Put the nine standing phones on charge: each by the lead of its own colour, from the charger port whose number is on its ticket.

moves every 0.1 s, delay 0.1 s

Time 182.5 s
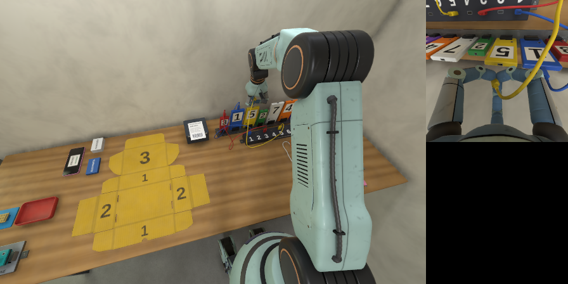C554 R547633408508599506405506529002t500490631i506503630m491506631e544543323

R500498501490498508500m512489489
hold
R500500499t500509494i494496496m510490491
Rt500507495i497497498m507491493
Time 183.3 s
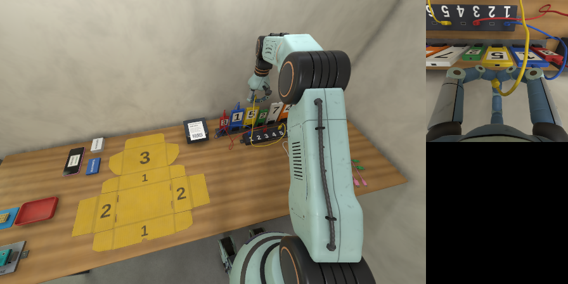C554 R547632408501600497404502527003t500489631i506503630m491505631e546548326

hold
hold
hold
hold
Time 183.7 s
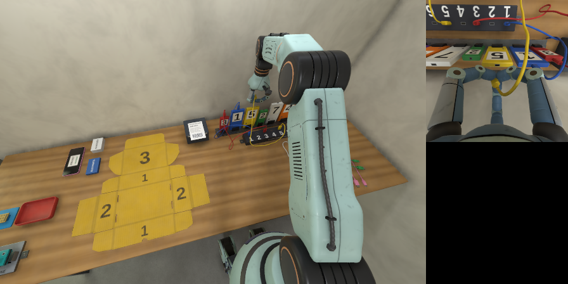C554 R547632408501600497404502527003t500489631i506503630m491505631e546548326

hold
R504498486499500500500
R508495470498500500500
R511491456t500509494m508490492
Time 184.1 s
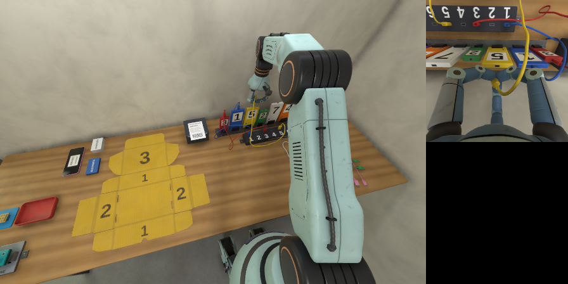C554 R549632404501600496404502527003t500489631i506503630m491505631e547542322

R512490449499500500500t500510493i494496496m509489490
R513491446500500499500t500511492i493495495m511488489
R512494447502498498500m511488488
R509505451508492493500t500511491
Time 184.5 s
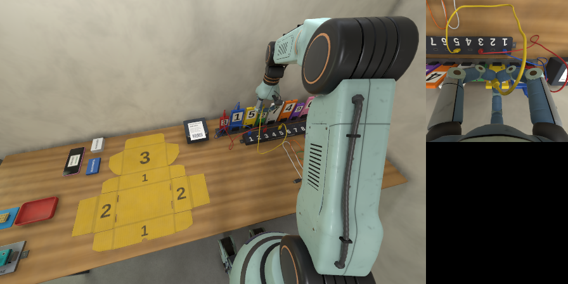C554 R554628379502600498404503526002t500489631i506503630m491505631e547524305

R506518458514486487500
R501527467517482487500
R498531476517480491500
R498532480515480497500
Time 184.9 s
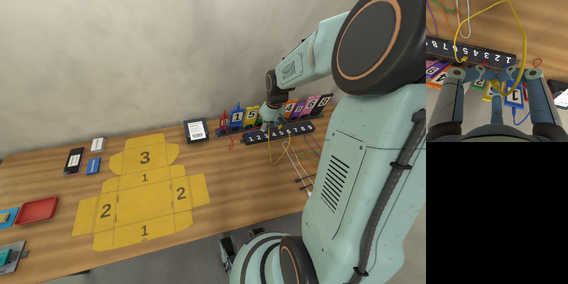C554 R556637366516597521401514507002t500489631i506503630m491505631e545515292

R499532482514481502500
R500534482514484509500
R499535481514487516500
R501535482512491523500t500511494i489494491m514492490
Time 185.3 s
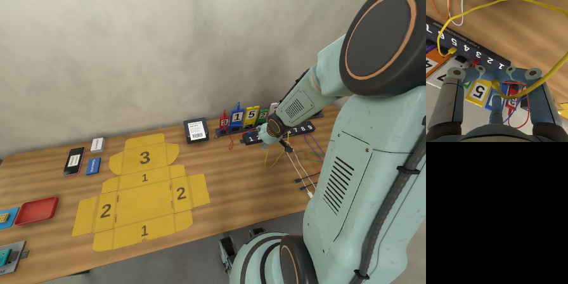C554 R555651359500590543402508484002t500489631i506503630m491505631e550518297

R501535483508494528500
R501534485505497527500
R501533489503499522500
R501533494502499513500t500511493i489493491m514491489
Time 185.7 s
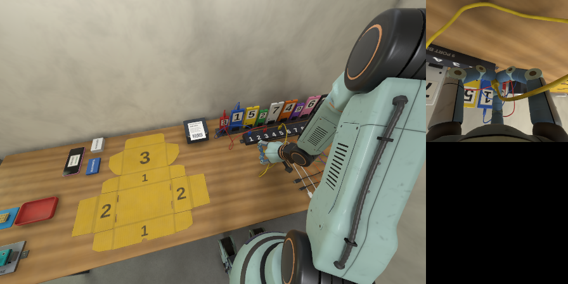C554 R553665352465578551407474476001t500490631i505503630m492506631e567534312

R501531498501500505500t500508495i492495494m511493492
R501524500i493496495m510493493
R501515500
R500508500500500500500t500508495
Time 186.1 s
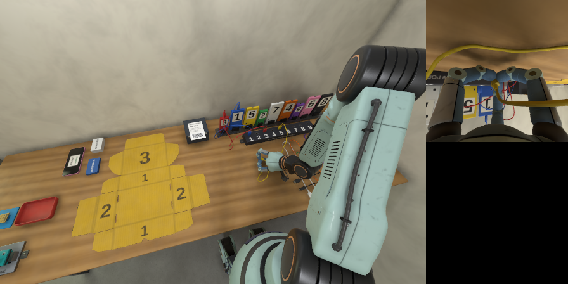C554 R554677351458574552409466475001t500490632i505503630m492507632e573545320

hold
R500500500
hold
hold
Rt500501498i499499498m504496496
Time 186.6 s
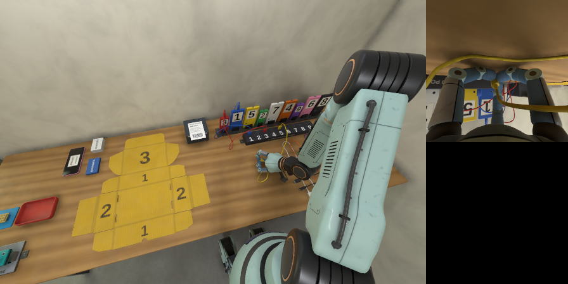C554 R554678351458574552409466475002t500490632i505503630m492507632e573545320

R500499500t500487503i513507504m490504502
R500498500t500477504i523513506m479510505
Rt500477504i524514506m477512505
R500499500t500480502m484509503
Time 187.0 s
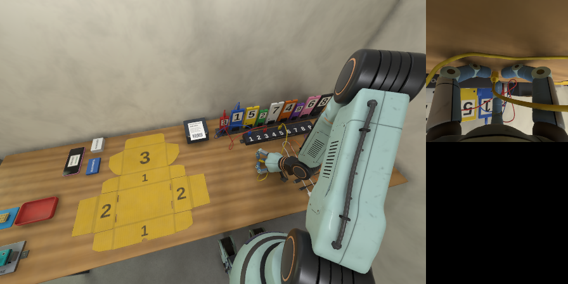C554 R554677351458574552409467475037t500473634i522513635m476514636e573545320

Rt500485502i511506502m493504501
R500501500t500487502i510504502
R500501500t500487505i512505506m497502504
R501500501t500473510i523511511m487507510
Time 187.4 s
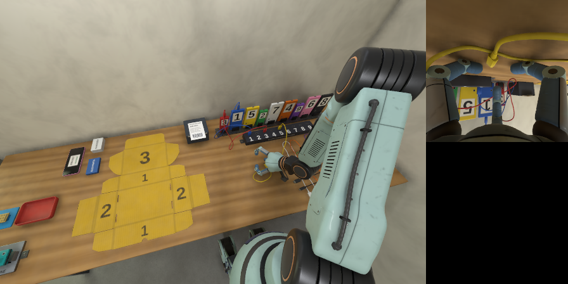C554 R554676351458574552409467475058t500462635i530519637m467519639e573544319

R501499501t500476510i526512512
R500499500i527512509
R499501501t500485504i525509505
R499501501t500490502i524507502
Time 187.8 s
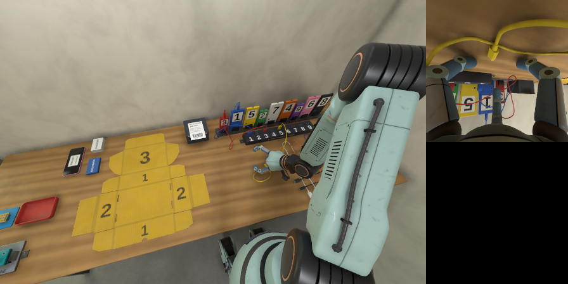C554 R554673351458574552409467475082t500450644i539528648m456525646e572541317

R499501501t500494500i523505499
R499500500t500497500
R499498500500500499500t500498502i506496499m508496500
R499496500500500497500t500511502i486486496m518490497
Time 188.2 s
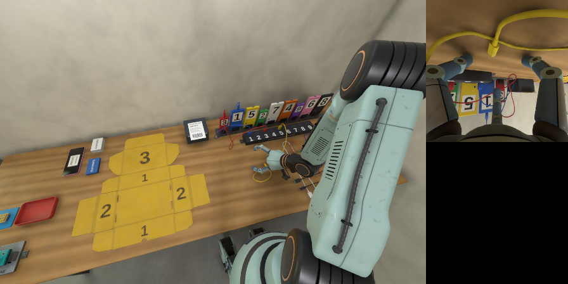C554 R554672351458575552409466475092t500445644i548532649m457524647e571539316

R499495501501499495500t500520500i471480493m526485493
R499492502500498491500t500522498i470482492m521488494
R498489502499498486500t500495501i509505501m485509503
R497487503499498483500
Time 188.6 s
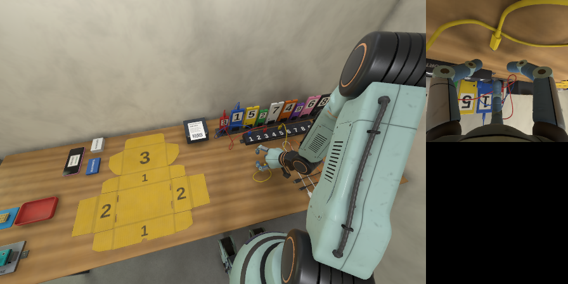C554 R553668352470581551405482473055t500459646i529517645m472517645e565533313

R496487503498497482500
R496486503497497482500m491505500
R496485504496498482500
R496484504494500484500
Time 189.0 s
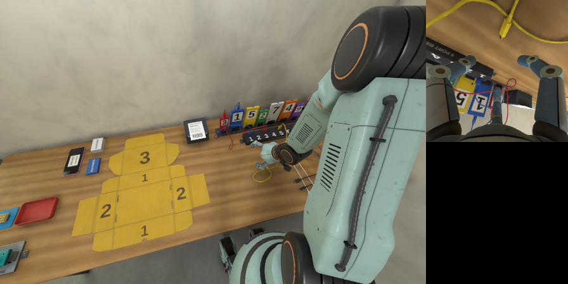C554 R552662353491589546405506470083t500450647i543525647m457525647e552524305

R497484504493501486500
R497484504491501489500
R495481504487504494500
R495478505486507499500
